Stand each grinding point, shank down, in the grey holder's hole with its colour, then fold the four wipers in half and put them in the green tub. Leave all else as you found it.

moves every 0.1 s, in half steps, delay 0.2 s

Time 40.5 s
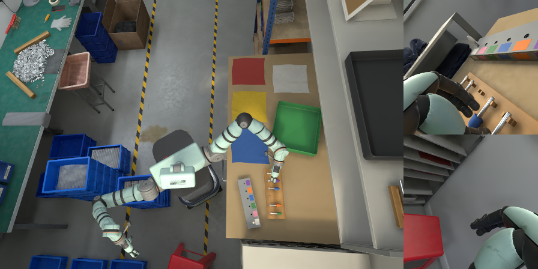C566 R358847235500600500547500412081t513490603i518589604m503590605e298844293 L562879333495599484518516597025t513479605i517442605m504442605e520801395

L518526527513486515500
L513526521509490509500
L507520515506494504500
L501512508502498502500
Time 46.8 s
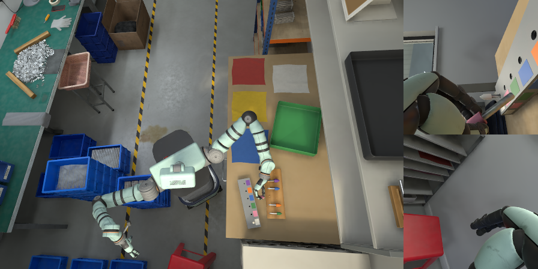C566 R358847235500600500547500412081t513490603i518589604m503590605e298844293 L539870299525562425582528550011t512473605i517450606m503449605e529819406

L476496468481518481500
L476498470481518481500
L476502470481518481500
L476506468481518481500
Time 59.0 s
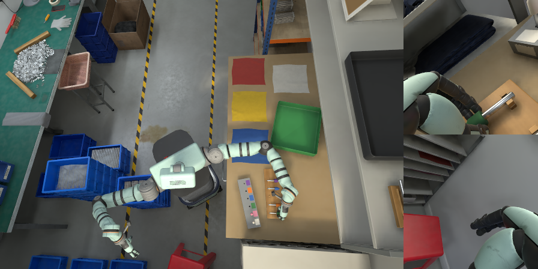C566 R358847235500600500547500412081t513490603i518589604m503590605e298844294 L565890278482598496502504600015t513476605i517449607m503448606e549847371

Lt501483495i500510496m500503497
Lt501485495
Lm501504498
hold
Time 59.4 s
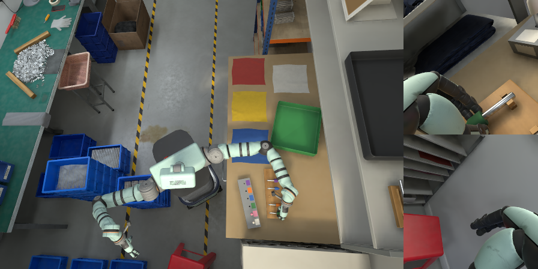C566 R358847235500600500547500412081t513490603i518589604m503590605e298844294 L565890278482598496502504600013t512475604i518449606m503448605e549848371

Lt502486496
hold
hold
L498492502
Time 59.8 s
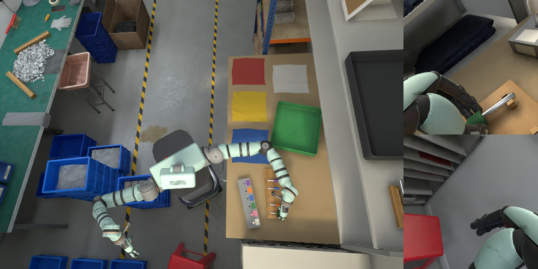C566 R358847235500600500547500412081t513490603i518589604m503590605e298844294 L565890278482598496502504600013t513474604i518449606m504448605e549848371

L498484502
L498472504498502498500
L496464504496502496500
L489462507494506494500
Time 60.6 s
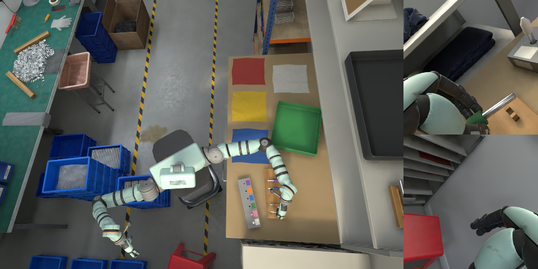C566 R358847235500600500547500412081t513490603i518589604m503590605e298844294 L562880279491599490512511599013t513474604i518449606m504448605e548843376

L471480516483518483500
L473482516481518481500
L473482516481518481500
L473482514483520483500
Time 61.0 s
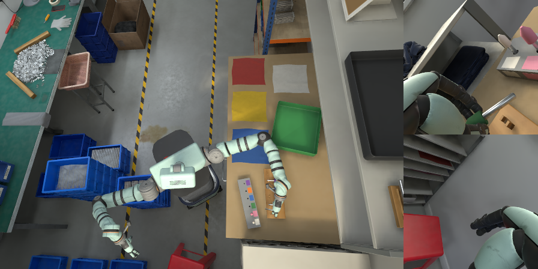C566 R358847235500600500547500412081t513490603i518589604m503590605e298844294 L556877282504597477528522594013t513474604i518449606m504448605e546838384

L473482514483520481500
L473484514483518481500
L473486514483518483500
L473488514483520483500
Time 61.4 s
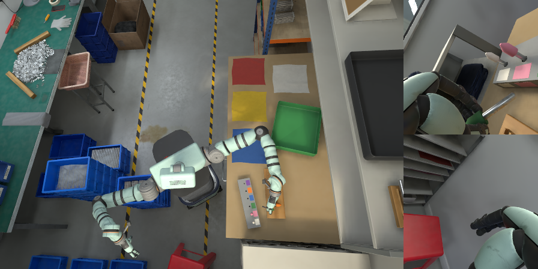C566 R358847235500600500547500412081t513490603i518589604m503590605e298844294 L551873284514592463544528585013t513474604i518449606m504448605e542831390

L475492512483520481500
L475492510481518481500
L475492512481518481500
L475494512483518481500
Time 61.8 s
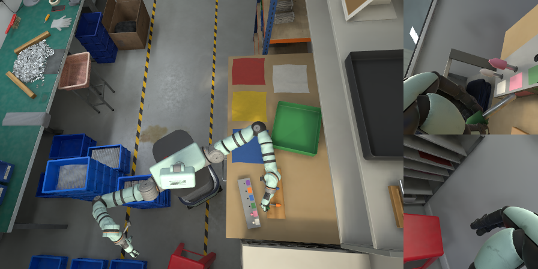C566 R358847235500600500547500412081t513490603i518589604m503590605e298844293 L545871286520583448560531574013t513474604i518449606m504448605e539826395

L475494510483520481500t503486496m500504499
L475494510483520481500
L475494510483518481500
L473494510481518481500
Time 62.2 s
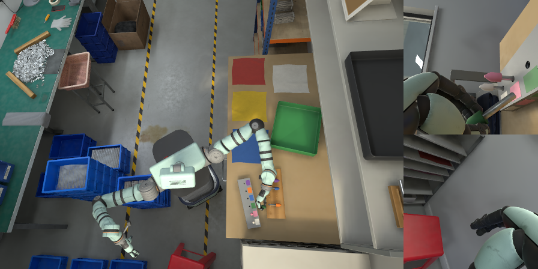C566 R358847235500600500547500412081t513490603i518589604m503590605e298844293 L540870287523572435574530560013t514474604i518449606m504448605e537825398

L475494512481520481500
L475494510483520479500
L475494510483520479500
L475496508483518481500
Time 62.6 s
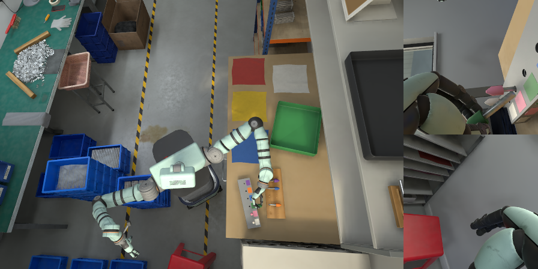C566 R358847235500600500547500412081t513490603i518589604m503590605e298844293 L534869289523559423586525545013t514475604i518449606m504448605e535825401

L475498506483518481500
L477502506483520481500
L478506504483520481500
L478508500481518481500
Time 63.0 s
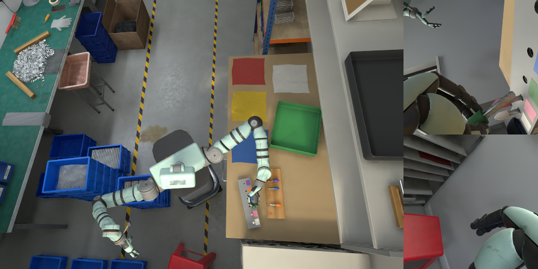C566 R358847235500600500547500412081t513490603i518589604m503590605e298844293 L529869290519545413594516529013t514475604i518449606m504448605e535827402

L478510500483518481500
L480508501485518483500
L482506501487514485500
L488504501491510489500
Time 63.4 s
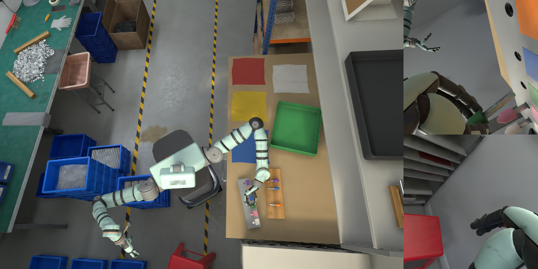C566 R358847235500600500547500412081t513490603i518589604m503590605e298844293 L524871290511531406599505514013t514475604i518449606m504448605e537829401

L492500501494506494500
L496498502
hold
hold
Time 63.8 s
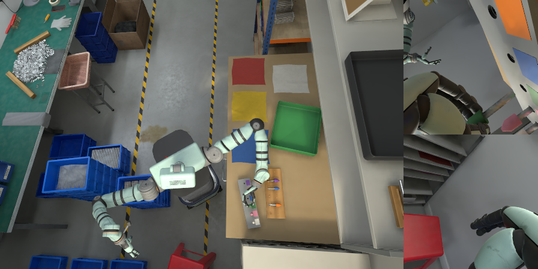C566 R358847235500600500547500412081t513490603i518589604m503590605e298844293 L522872289508526404600500509013t514475604i518449606m504448605e538829400

L500500502498500500500
L500504504494500500500
L500506504492500499500
L500504504492500499500
L500504504494500500500
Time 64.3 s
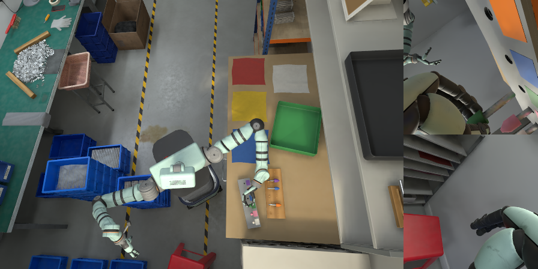C566 R358847235500600500547500412081t513490603i518589604m503590605e298844293 L522872290508523403600500509013t514475604i518449606m504448605e538830400

L500506504494500500500
L500506502494500502500
L498504502
L498504502
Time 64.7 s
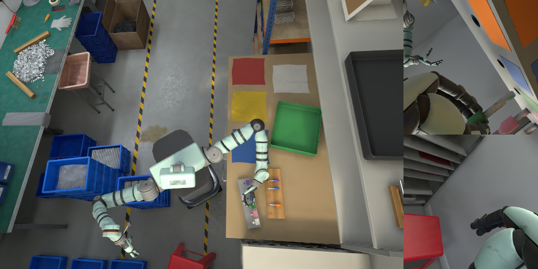C566 R358847235500600500547500412081t513490603i518589604m503590605e298844293 L522874290508518402600501509013t514475604i518449606m504448605e538830399

L500502502
L500502502
L500502502
L500502502t501485496
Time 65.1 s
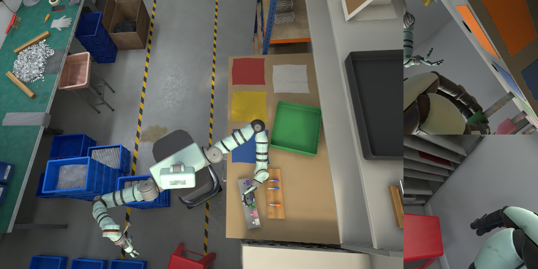C566 R358847235500600500547500412081t513490603i518589604m503590605e298844293 L522875290508517402600501509013t514475604i518449606m504448605e539831398

L498504502
L498504502
L500504502
L500504502
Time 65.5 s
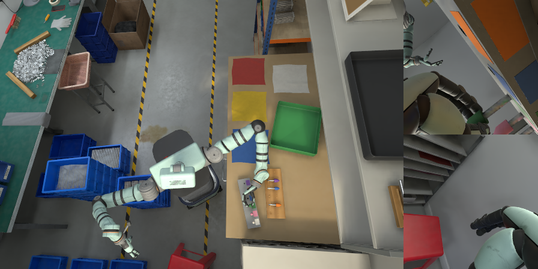C566 R358847235500600500547500412081t513490603i518589604m503590605e298844293 L522877290508517402600502509013t513474605i518449606m504448605e539831398

L500504502
L500504502
L498506502
L498506502
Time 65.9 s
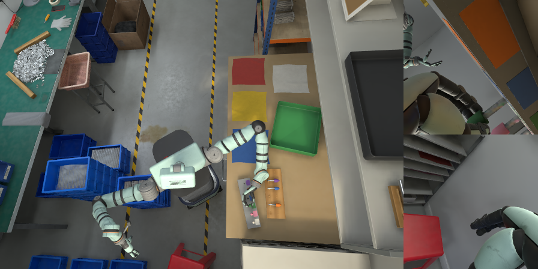C566 R358847235500600500547500412081t513490603i518589604m503590605e298844293 L522878290508517402600501509013t513474605i518449606m504448605e540831397

L500504502
L500504502
L498504502
hold
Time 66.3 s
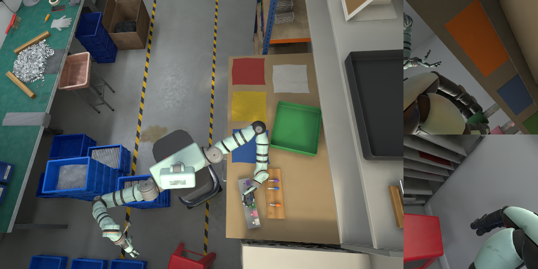C566 R358847235500600500547500412081t513490603i518589604m503590605e298844293 L522880290508517402600501509013t513474605i518449606m504448605e540832396

L500500502
hold
hold
L500498502
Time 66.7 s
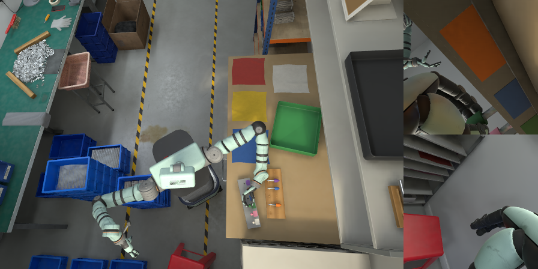C566 R358847235500600500547500412081t513490603i518589604m503590605e298844293 L522881290508517402600502509013t512474605i518449606m504448605e540832396

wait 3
Lt502491497i499506498m500502499
Lt500498500i500501500m500501500
Lt500501500i500499500m500499500
Lt500501500i500499500m500498500
Lt500502500i500498500m500498500
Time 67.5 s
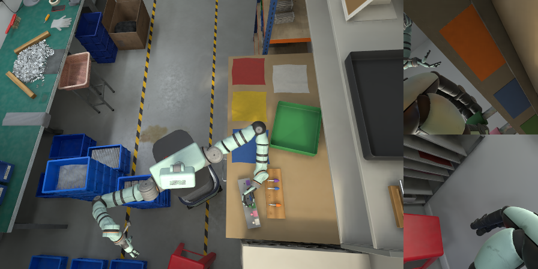C566 R358847235500600500547500412081t513490603i518589604m503590605e298844293 L522881290508517402600502509016t512476605i518448606m504447606e540832396

Lt500502500i500497500m500497500
Lt501506500i500492500m500493500
hold
hold
hold
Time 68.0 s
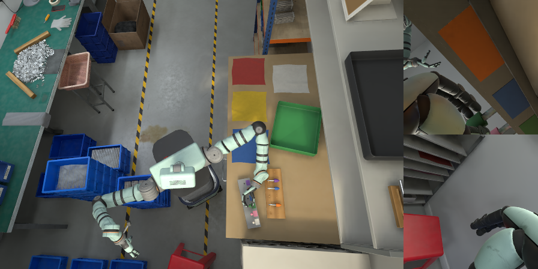C566 R358847235500600500547500412081t513490603i518589604m503590605e298844293 L522881290508517402600501509026t512480605i518442606m504442606e540832396

hold
hold
hold
hold
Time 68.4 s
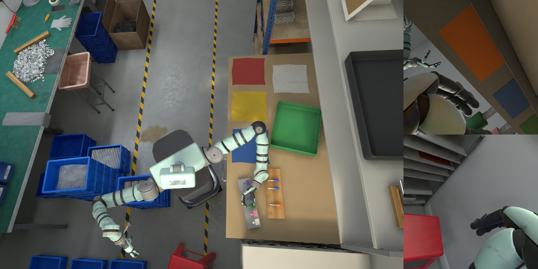C566 R358847235500600500547500412081t513490603i518589604m503590605e298844293 L522881290508517402600501509031t513482605i518439606m504439606e540832396

hold
hold
hold
hold
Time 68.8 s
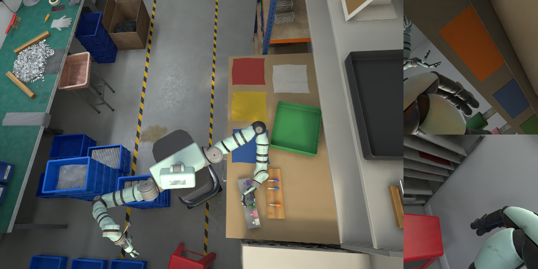C566 R358847235500600500547500412081t513490603i518589604m503590605e298844293 L522881290508517402600501509031t513482605i518439606m504439606e540832396

hold
hold
hold
L500494506
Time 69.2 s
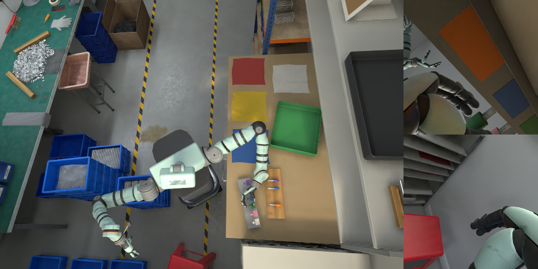C566 R358847235500600500547500412081t513490603i518589604m503590605e298844293 L522881290508517402600501509031t513482605i518439606m504439606e540832396

L499490514
L498480524
L498470528
L500464528504498502500
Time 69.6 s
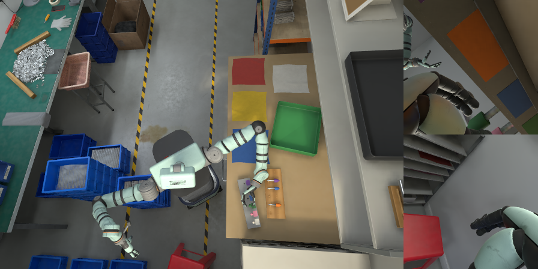C566 R358847235500600500547500412081t513490603i518589604m503590605e298844293 L522879292508517402600502509031t513482605i518439606m504439606e538830399

L506462525507494509500t500499500
L513470517511490513500
L517480511515488517500m500501500
L521486512517486519500
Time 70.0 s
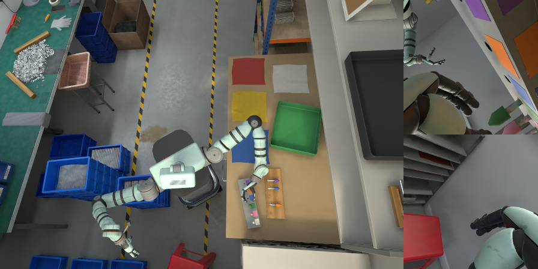C566 R358847235500600500547500412081t513490603i518589604m503590605e298844293 L523872297511522403599505512030t513482605i518439606m504439606e533827406

L523488512517484519500
L521488510517484519500
L521486510519484519500i500501500
L523486510519484519500
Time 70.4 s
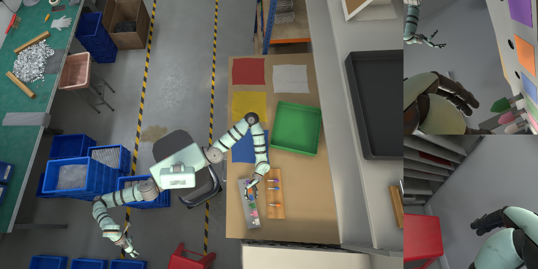C566 R358847235500600500547500412081t513490603i518589604m503590605e298844293 L528870300517537409595517525030t513482605i518439606m504440606e529824409

L523488510517484519500
L523490510517484519500
L521494510519484521500
L521498510519484521500
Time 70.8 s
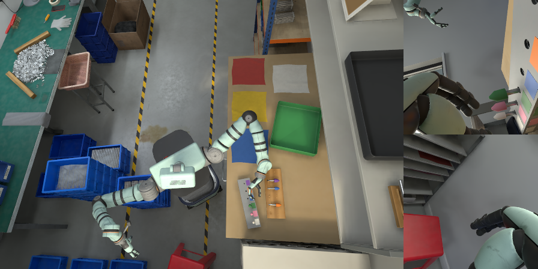C566 R358847235500600500547500412081t513490603i518589604m503590605e298844293 L534869302521552417588526539029t513482605i518440606m504440606e526819409

L523500510517484519500
L523502510517484519500
L523502510517484519500
L523502510519484519500
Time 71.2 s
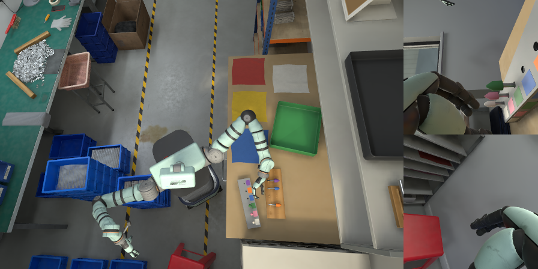C566 R358847235500600500547500412081t513490603i518589604m503590605e298844293 L539869304521566428578533554029t513482605i518440606m504440606e525816408

L523502510519484519500
L523504510517484519500
L523504510517484519500
L523504510519484519500
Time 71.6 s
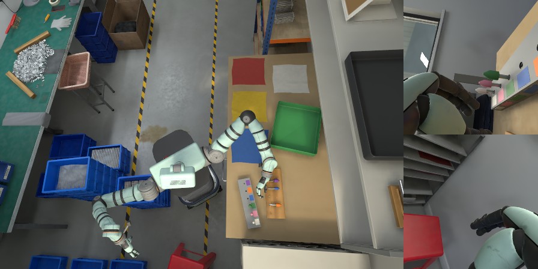C566 R358847235500600500547500412081t513490603i518589604m503590605e298844293 L544871306518579441565535567029t513482605i518440606m504440606e524812405

L524502508519484519500
L526502508519484519500e505492480
L525504510519484519500
L525504510517484519500
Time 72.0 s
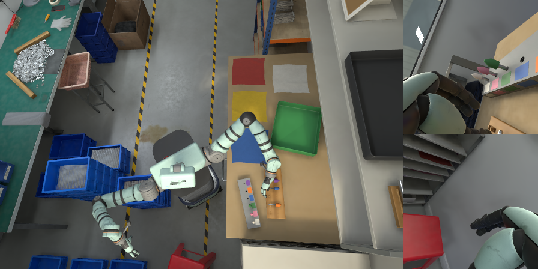C566 R358847235500600500547500412081t513490603i518589604m503590605e298844293 L549873308512589455550534580029t513482605i518440606m504440606e524809400

L523504510517484517500
L523504510519484517500
L525504510519484519500
L525506510517484519500
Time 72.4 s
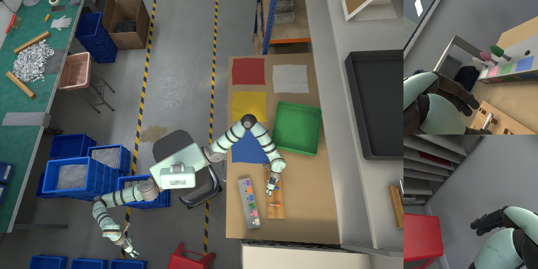C566 R358847235500600500547500412081t513490603i518589604m503590605e298844293 L555874310503595469535528589029t513482605i518440606m504440606e525807395

L525508510517484519500
L525512510517484519500
L523516510519484519500
L523520510519484519500
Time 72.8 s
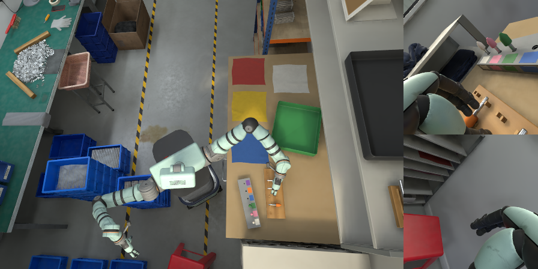C566 R358847235500600500547500412081t513490603i518589604m503590605e298844293 L560877312490598483520519596029t513482605i518440606m504440606e528807389

L523522510517484517500
L520524507513488513500
L512526505507492509500
L506520504504496504500
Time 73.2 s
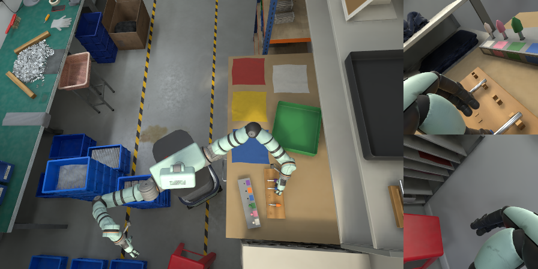C566 R358847235500600500547500412081t513490603i518589604m503590605e298844293 L565882314478597494507508599029t513482605i518440606m504440606e532810383

L502512504502498502500
hold
hold
hold
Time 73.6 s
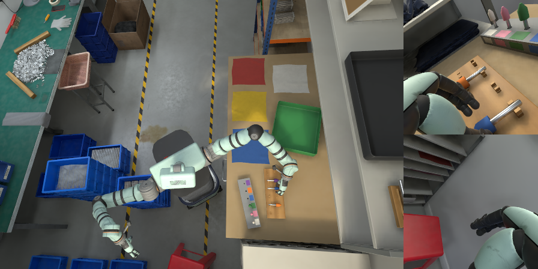C566 R358847235500600500547500412081t513490603i518589604m503590605e298844293 L567887315474597496503505600029t513482605i518440606m504440606e533812382

hold
L498500504
L496502506500498500500
L495502508
L495502508
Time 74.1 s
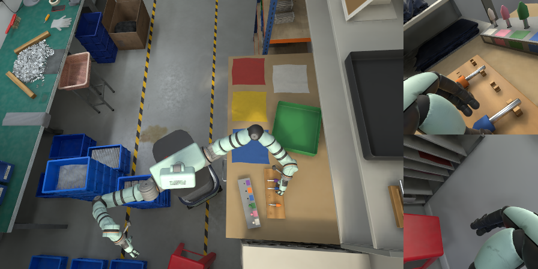C566 R358847235500600500547500412081t513490603i518589604m503590605e298844293 L567887315474597496503505600029t513482605i518440606m504440606e533812383

L496502504
L498502502
L498502502
L498502504
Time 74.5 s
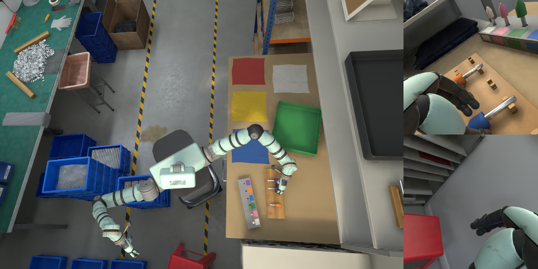C566 R358847235500600500547500412081t513490603i518589604m503590605e298844293 L566888315474597496503505600029t513482605i518440606m504440606e533812383

L498502504
L498502502
hold
L500498502
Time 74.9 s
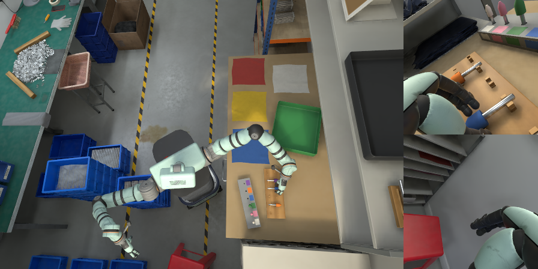C566 R358847235500600500547500412081t513490603i518589604m503590605e298844293 L566889316474597496503505600029t513482605i518440606m504440606e534813383

Lt500496500i500505500m500503500
Lt500494500i500508500m500506500
Lt500494500
Lt500494499i500508499m500506499
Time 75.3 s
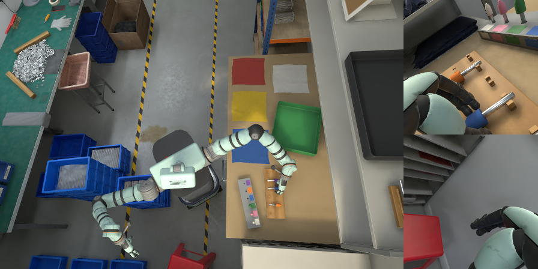C566 R358847235500600500547500412081t513490603i518589604m503590605e298844293 L566890316474597496503505600023t513479605i518444606m504443606e534813383

Lt500499499i500503499m500506499
Lm500505500
Lt500494499i499505499m499500500
Lt501488497i499508498m500500499
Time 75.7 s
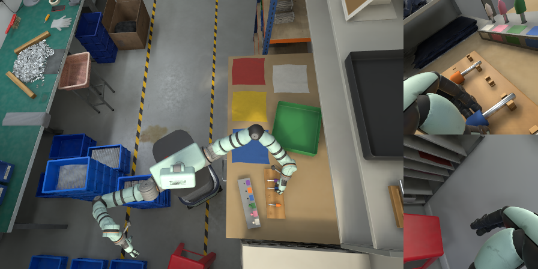C566 R358847235500600500547500412081t513490603i518589604m503590605e298844293 L566890315474597496503505600017t513478605i518448606m504448605e534813383

Lt501483495i499510496m500502498
Li500511496m500504498
hold
Lt501486496
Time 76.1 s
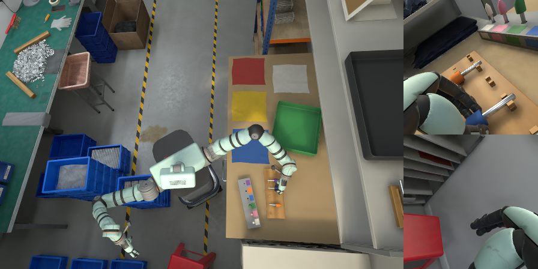C566 R358847235500600500547500412081t513490603i518589604m503590605e298844293 L566890316474597496503505600015t513475604i518448606m503447605e534813383

hold
hold
L498490504
L498482504
L496472502
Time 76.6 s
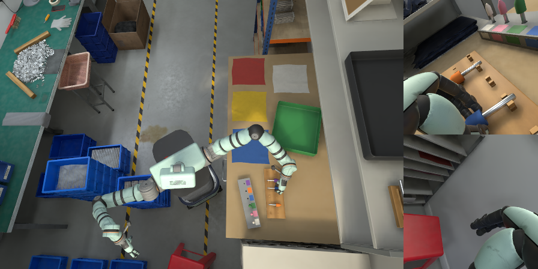C566 R358847235500600500547500412081t513490603i518589604m503590605e298844293 L566890316474597496503505600015t513475604i519448606m503448605e534813383

L494464502498502498500
L488464499492508493500
L482468499489514489500
L476474498485516485500
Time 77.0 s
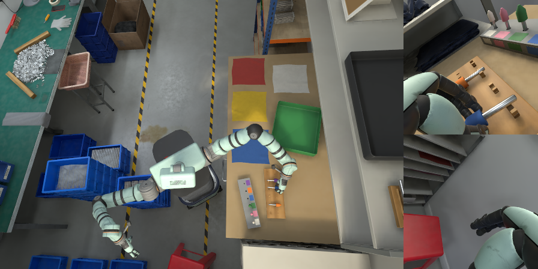C566 R358847235500600500547500412081t513490603i518589604m503590605e298844293 L566884315476597495504506600015t512475604i519449606m503448605e531809384

L472480496481518485500
L472482496481520485500
L474484496481522483500
L474482496481522483500
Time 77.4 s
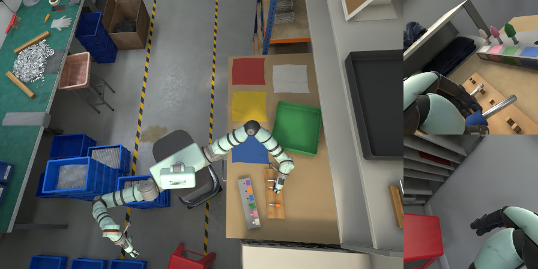C566 R358847235500600500547500412081t513490603i518589604m503590605e298844293 L561879314485598485518517597015t512475604i519449606m503448605e528807389

L472482496481520485500
L472484498481520485500
L474484498481520485500
L474484496481520485500
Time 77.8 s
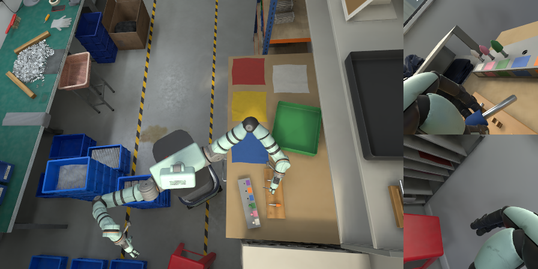C566 R358847235500600500547500412081t513490603i518589604m503590605e298844293 L555876312495596473536527589015t512475604i519449606m503448605e526808395

L474484496481520483500t503486496
L474488496481520483500
L472490496481520485500
L474492496481520485500
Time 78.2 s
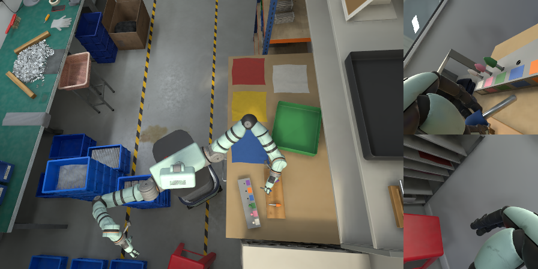C566 R358847235500600500547500412081t513490603i518589604m503590605e298844293 L550873311502591459553534578015t513475604i519449606m503448605e525809399

L474492496481520485500
L474494496481520485500
L474494496481520483500
L474494496481522483500
